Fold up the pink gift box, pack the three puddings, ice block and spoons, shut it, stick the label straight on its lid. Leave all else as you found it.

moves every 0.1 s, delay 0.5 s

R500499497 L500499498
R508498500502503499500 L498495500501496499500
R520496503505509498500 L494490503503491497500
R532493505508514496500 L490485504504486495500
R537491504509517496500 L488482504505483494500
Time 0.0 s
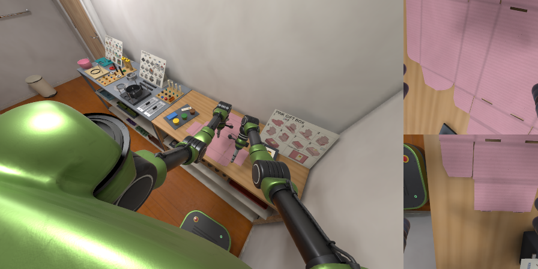C554 R560696357500600500549500587126t500425646i512574647m488574647e562616289 L540696408524588542457548424126t500575645i512426647m488426647e492630323 E530554

R539491501509517496500 L487482502505482493500
R539492497508518496500 L485483500504481493500
R539494493507518496500 L483487498502481494500
R539496488505519496500 L482491496501481494500
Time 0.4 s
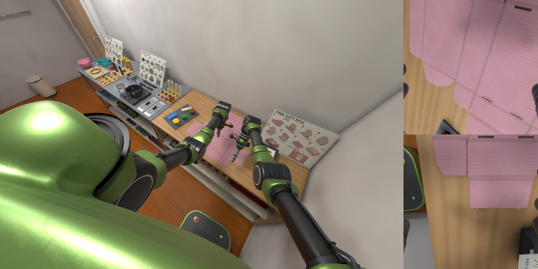C554 R564696358502600503554497584126t500425646i512574647m488574647e563617288 L539694409523587544462550422126t500575645i512426647m488426647e492631322 E530554

R538497484504519497500 L482493494500482495500
R537498481504520497500 L481495492499481495500
R536497479504520497500 L480494490499481495500
R536496478504520497500 L480495489499481494500
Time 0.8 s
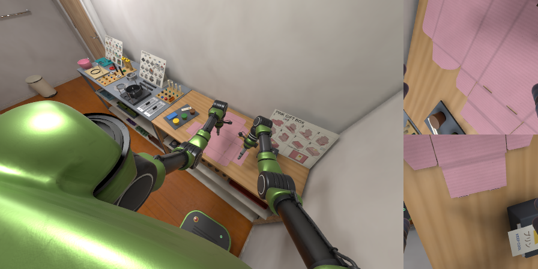C554 R577693360508599512570486570126t500425646i512574647m488574647e568624282 L535689411519583553483556419126t500575645i512426647m488426647e487635319 E530554

R534495476504519498500 L480494487498481494500
R532495475504519498500 L480494487498481494500
R531494473503519499500 L480494485497482495500
R530494471503520499500 L481494484497482495500
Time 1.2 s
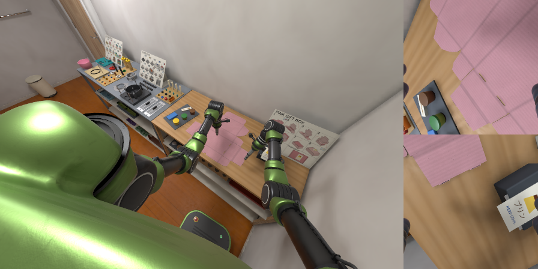C554 R590692355514598514583480552126t500425646i512574647m488574647e573631274 L528686409512582556505556417126t500575645i512426647m488426647e484639315 E530554

R528493470503520499500 L481494483497482494500
R526492468504520499500 L481494482497481494500
R524491467504520499500 L481493480496482494500
R522490466504520499500 L481493479496482494500
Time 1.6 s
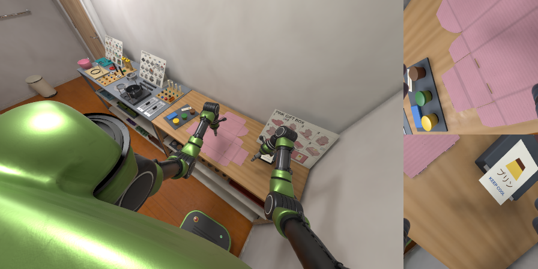C554 R601691348520597515592476531126t500425646i512574647m488574647e575637265 L521685405505582557527553420126t500575645i512426647m488426647e480643310 E530554

R520490465503520500500 L482493477495482494500
R519489464503519500500 L482493477495482494500
R517488463503519500500 L483492475494482494500
R515487463504519500500 L484492475494482494500
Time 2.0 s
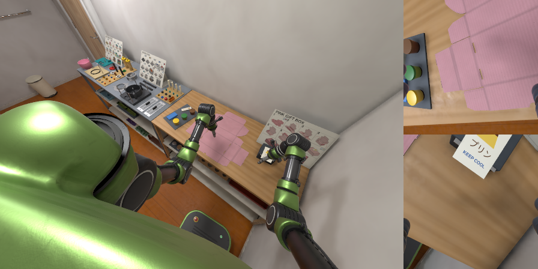C554 R611689338524596513596475508126t500425646i512574647m488574647e577642256 L515683400498584554547548426126t500575645i512426647m488426647e476646305 E530554

R512487462504520501500 L484492473494482494500
R511486461504520501500 L485491472494482494500
R509486460504520501500 L485491470494483493500
R507485460504519501500 L486490469493483493500
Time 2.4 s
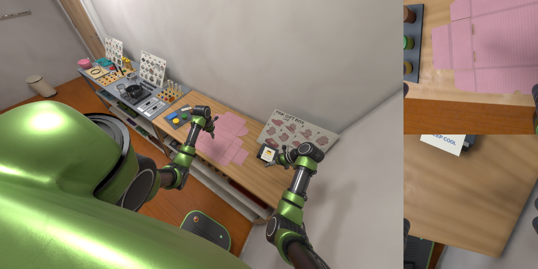C554 R618685327527596511596475485126t500425646i512574647m488574647e576647247 L509681392494587548565540435126t500575645i512426647m488426647e472649300 E530554

R504484460504519502500 L487490468493483493500
R502483460504519502500 L488489467492483494500
R500486468503516502500 L491491473493487495500
R499491481 L495494483
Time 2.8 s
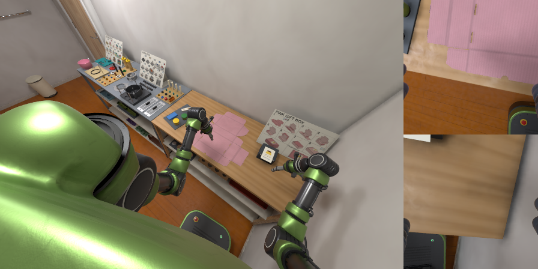C554 R623681314528595510590477462126t500425646i512574647m488574647e574650237 L504678384491591540580531448126t500575645i512426647m488426647e469651294 E530554

R499496492501504500500
hold
R500500500
hold
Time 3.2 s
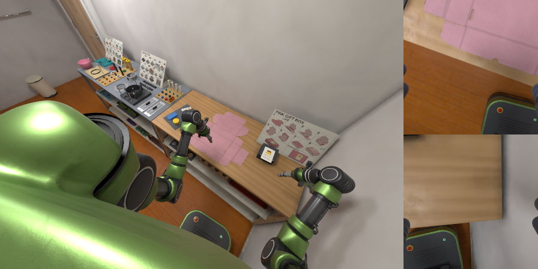C554 R625676301528596508579482442126t500425646i512574647m488574647e570653229 L500675373491595531591520463126t500575645i512426647m488426647e466653287 E530554

L499499499
hold
R499499498 L498498498
R499498498 L498498498
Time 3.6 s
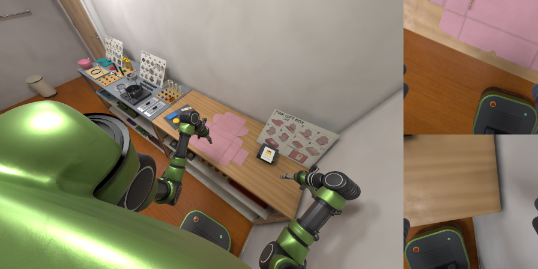C554 R625674298528596508576483437126t500425646i512574647m488574647e568654226 L499674370492596528593517466126t500575645i512426647m488426647e465653285 E530554

hold
hold
hold
B500501500
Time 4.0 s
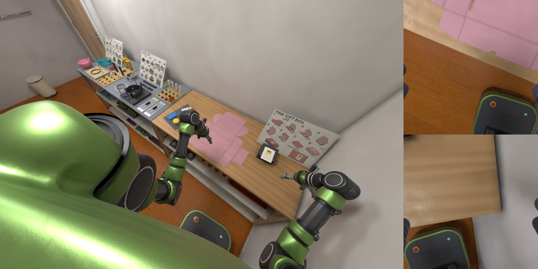C554 R625674298528596508576483437126t500425646i512574647m488574647e568654226 L499674370492596528592518466126t500575645i512426647m488426647e465653285 E530554

B501506499
B502515497
R498499500 B504526494
B505537492
L495501503500499499500 B506546490
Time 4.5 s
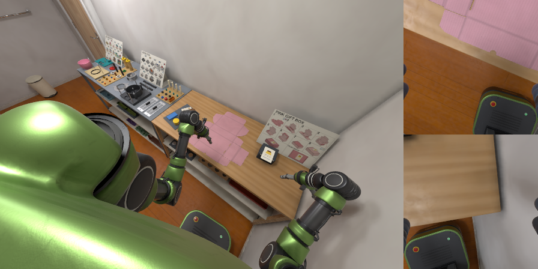C554 R625674298528596508576483437126t500425646i512574647m488574647e568654226 L499674370492596528592518466126t500575645i512426647m488426647e465653285 E530554

B507553488
B508559487
B509563486
L500500498 B510565485
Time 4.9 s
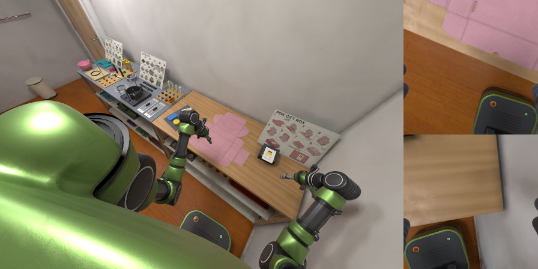C554 R624674299528596508576483437126t500425646i512574647m488574647e566654227 L498673371492596528592518466126t500575645i512426647m488426647e463654286 E530554

B510566485
B509565486
B508562486
B508558487
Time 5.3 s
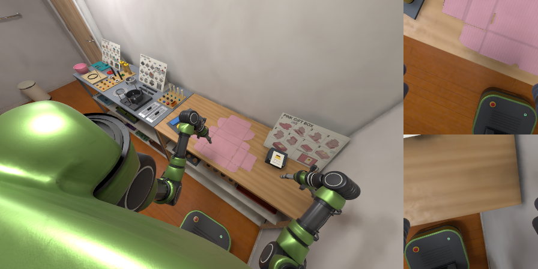C554 R624674298528596508576483437126t500425646i512574647m488574647e568654226 L498674370492596528593517467126t500575645i512426647m488426647e465653285 E530554

B507552489
B506543491
B505534492
B503524494
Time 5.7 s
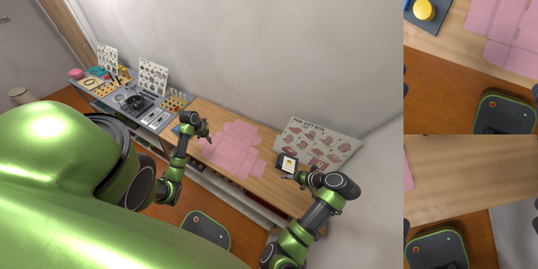C554 R625674298528596508576483437126t500425646i512574647m488574647e568654225 L499674370492596528593517467126t500575645i512426647m488426647e465654284 E530554

B502514497
R502500497
hold
hold
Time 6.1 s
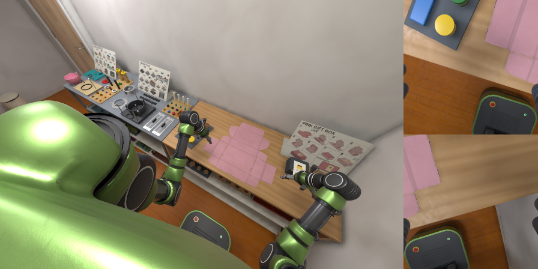C554 R625674297529596508576482437126t500425646i512574647m488574647e569654225 L499674369492596528593517467126t500575645i512426647m488426647e467653283 E530554

hold
hold
hold
R498500500 L498501500
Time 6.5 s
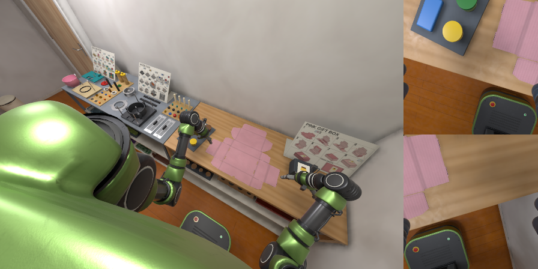C554 R625674297528596508576482437126t500425646i512574647m488574647e569653225 L499674369492596528593517467126t500575645i512426647m488426647e466653283 E530554

R499505499e501506501 L499505499e500506501
R500512498e501513501 L500512498e500513501
R500521498e501521501 L500520498e500521501
R500528499e500525500 L500527499e500525500
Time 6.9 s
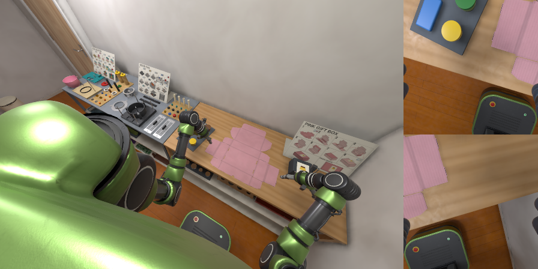C554 R624674298528596508576483437126t500425646i512574647m488574647e567654226 L498674370492596528593517467126t500575645i512426647m488426647e465654285 E530554

R500532499e499527499 L500532499e500527499
R499531499e499527499 L499531499e500527499
R499528499e500527500 L499528499e500527500
R499526499e501527501 L499526499e500527501
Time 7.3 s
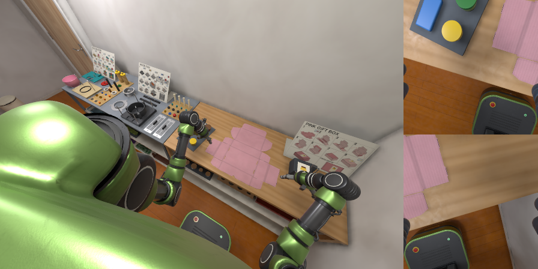C554 R625674298528596508576483437126t500425646i512574647m488574647e568654225 L498674370492596528593517467126t500575645i512426647m488426647e465654284 E530554

R499527499e501527501 L500527499e500527501
R500527499e501527501 L500527499e500527501
R500526499e501527501 L500526499e500527501
R500527499e501527501 L499527499e500527501
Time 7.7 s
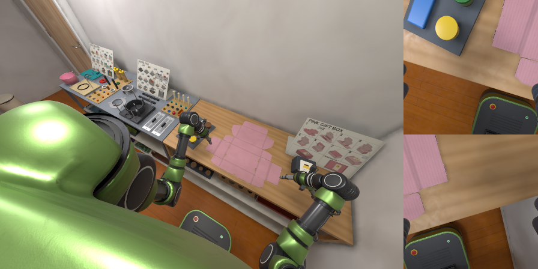C554 R625675298528596508576483437126t500425646i512574647m488574647e567654225 L499675370492596528593517467126t500575645i512426647m488426647e465654284 E530554

R499525499e501527501 L499526499e500527501
R499526499e500527501 L499526499e500527501
R499524499e501527501 L500524499e501527502
R499520499e502526503 L500519499e501526504
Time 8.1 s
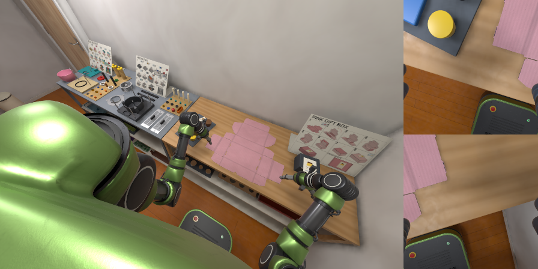C554 R625676298528596508576483437126t500425646i512574647m488574647e567654225 L499676370492596528593517467126t500575645i512426647m488426647e465654284 E530554

Re502518503 L500511499e501518503
hold
hold
R500500499
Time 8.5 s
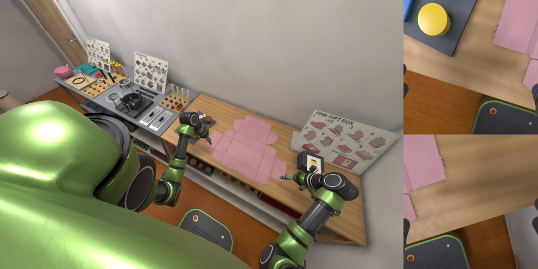C554 R625675298528596508576483437126t500425646i512574647m488574647e567654225 L498676370492596528593517467126t500575645i512426647m488426647e465654284 E530554

hold
hold
hold
E496499
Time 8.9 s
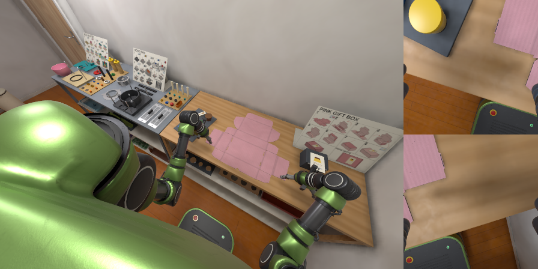C554 R624674298528596508576483437126t500425646i512574647m488574647e568654226 L499673370492596528593517467126t500575645i512426647m488426647e465653284 E530554

E476495
E445489
E415483
E399480
E405481
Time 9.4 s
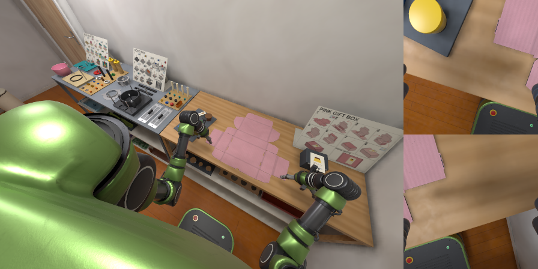C554 R625674298528596508576483437126t500425646i512574647m488574647e568654226 L499674370492596528593517467126t500575645i512426647m488426647e465654284 E530554

E432486
hold
hold
hold
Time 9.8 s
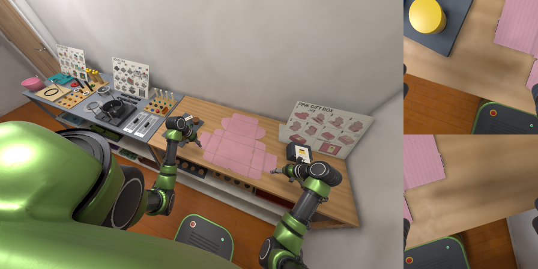C552 R611674317526596513586483451126t500425646i512574647m488574647e568654237 L474674366487596526597517484126t500575645i512426647m488426647e456654277 E520552

L500500499
hold
hold
R500515499 L500515499
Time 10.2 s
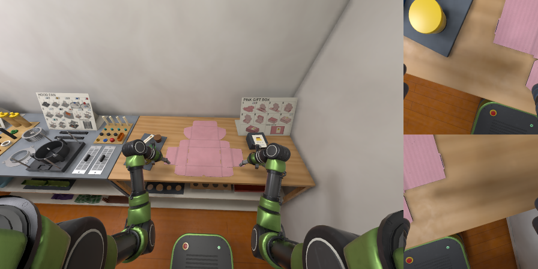C548 R577676347521596521597483482126t500425646i512574647m488574647e562656256 L432676348479596521597517516126t500575645i512426647m488426647e444656258 E501548

R500530498 L500530499
R500539497 L500539498500501500500
R500536497 L500536498
R500524498 L500524499
hold
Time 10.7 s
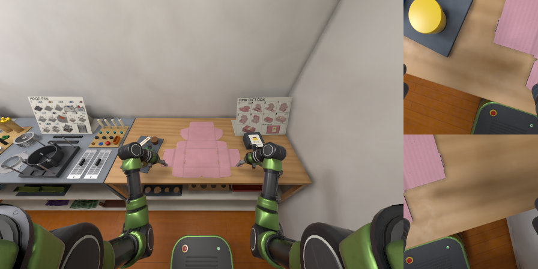C548 R575676348521596521597483484126t500425646i512574647m488574647e562656257 L430676347479596520597517518126t500575645i512426647m488426647e443656257 E500548

L500504499
hold
hold
L500499499
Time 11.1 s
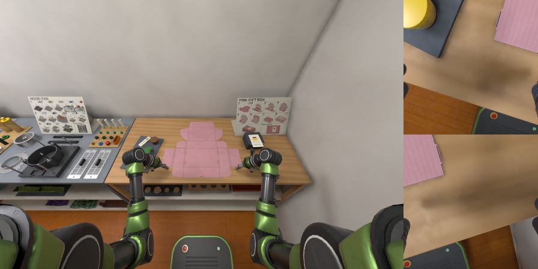C548 R575688348521596521597483484126t500425646i512574647m488574647e561656253 L430688347479596520597517517126t500575645i512426647m488426647e444656253 E500548

hold
hold
L501499500
hold
hold
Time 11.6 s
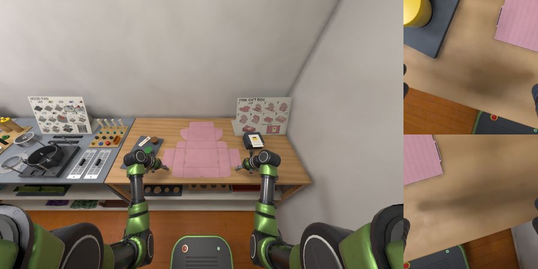C548 R575690348521596521597483484126t500425646i512574647m488574647e561656252 L430690347479596521597517517126t500575645i512426647m488426647e445656252 E500548

hold
R497508502 L501508502
R494517504 L503517505
R493524506 L504524506
R493523507 L504524506
R495516505 L503517504
R497508502
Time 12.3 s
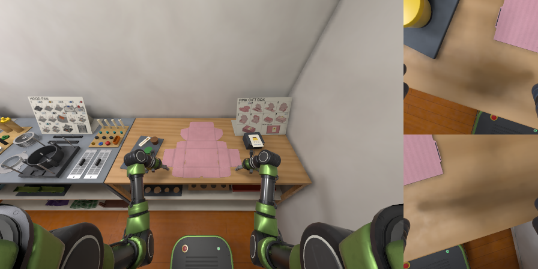C548 R575690348521596521597483484126t500425646i512574647m488574647e561656252 L430690347479596521597517517126t500575645i512426647m488426647e445656252 E500548

hold
hold
hold
hold
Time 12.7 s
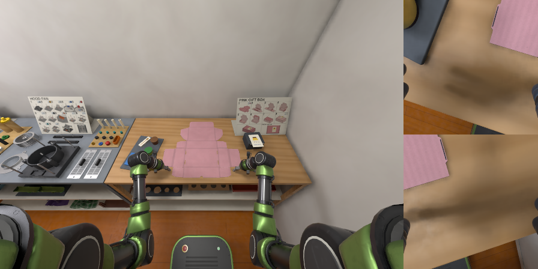C548 R573697350521596521597483484126t500425646i512574647m488574647e560656252 L431697350479596520597517517126t500575645i512426647m488426647e445656252 E500548

hold
hold
R500499500
hold
hold
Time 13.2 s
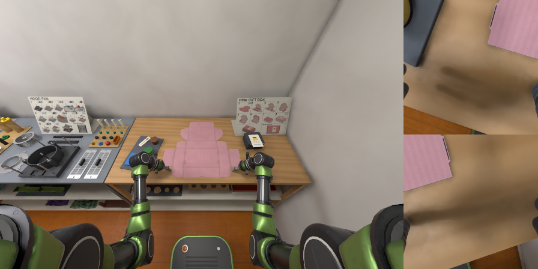C548 R572699350521596521597483484126t500425646i512574647m488574647e560656252 L431699350479596521597517517126t500575645i512426647m488426647e445656252 E500548

hold
R500500499
R500502499 L500501499
R500504499 L500503499
R500505499 L500505499
R500505499 L500505499
R500505499 L500505499
R500505499 L500505499
R500499499 L500499499
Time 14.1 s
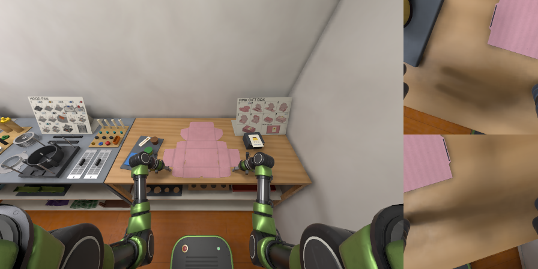C548 R572699351521596521597483484126t500425646i512574647m488574647e560656253 L431699350479596521597517517126t500575645i512426647m488426647e445656252 E500548

hold
hold
hold
hold
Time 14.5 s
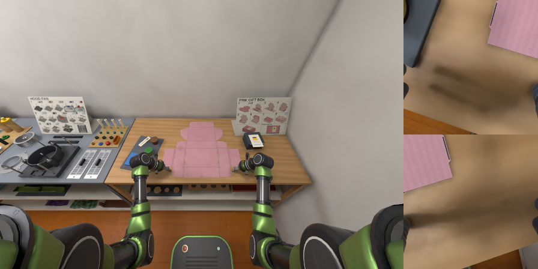C548 R572700351520596521597483484126t500425646i512574647m488574647e560656253 L431700350480596521597517517126t500575645i512426647m488426647e445656252 E500548

hold
R498500498 L502500498
R495501498 L504501498
R494501498 L505501498
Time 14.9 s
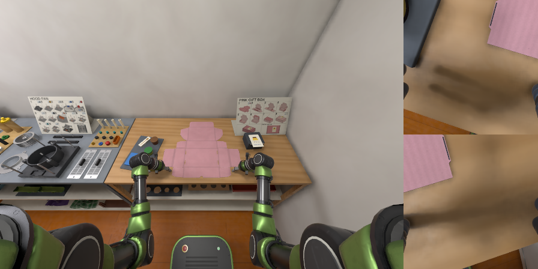C548 R572700351520596521597483484126t500425646i512574647m488574647e560656252 L431700350480596521597517517126t500575645i512426647m488426647e445656252 E500548

R494501498 L506501498
R495501498500501499500 L505501498500500501500
R496501499 L504501499
L502501499500500501500
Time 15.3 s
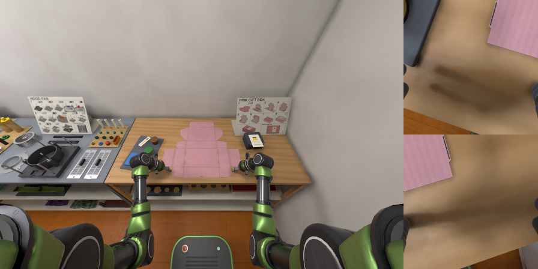C548 R572700351520596521597483484126t500425646i512574647m488574647e560656252 L432700350479596521597517517126t500575645i512426647m488426647e445656252 E500548

hold
Rt500497499 Lt500502499
Lt500503499
hold
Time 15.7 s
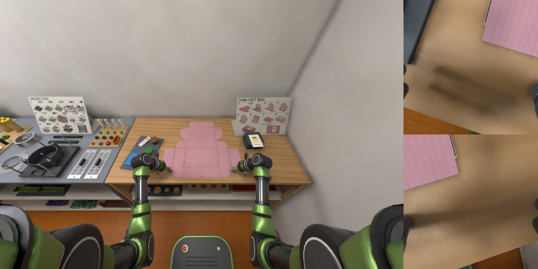C548 R570700350521596521597483483126t500426646i512574647m488574647e560657252 L433700350479596521597517518126t500574646i512426647m488426647e445656252 E500548

Rt500496498
R498502499 Lt500504498
R497502500t500495498
R495501500t500495498 Lt500505498
R495502500 Lt500505498
R495501499t500493497
R496498499t500491496
R497496499500500500500t500490495 Lt500506497
